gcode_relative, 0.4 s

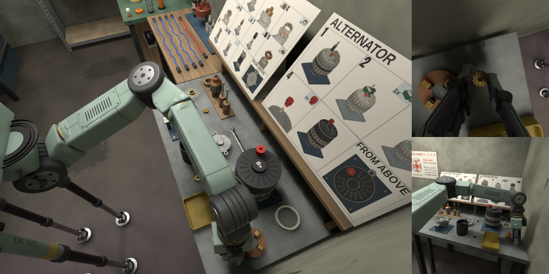R 622 -357 49, -5 -20 -98, -97 26 -1, 19. Base. Camera 562 -398 679, 17 54 -82, 93 -35 -4

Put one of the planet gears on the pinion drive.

G91 G1 X0.6 Y87.8 Z29.0 A0.0 B0.0 C0.0 S11.5
